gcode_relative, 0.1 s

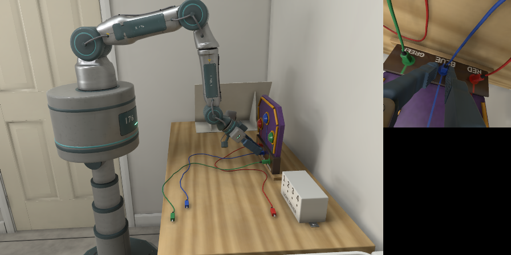R 664 150 64, 70 25 -66, -34 94 -1, 20. Base. Camera 746 -1020 562, -28 90 -32, 96 29 -3

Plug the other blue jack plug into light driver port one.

G91 G1 X-2.2 Y-4.8 Z9.3 A0.2 B-0.4 C-2.3 S20.4
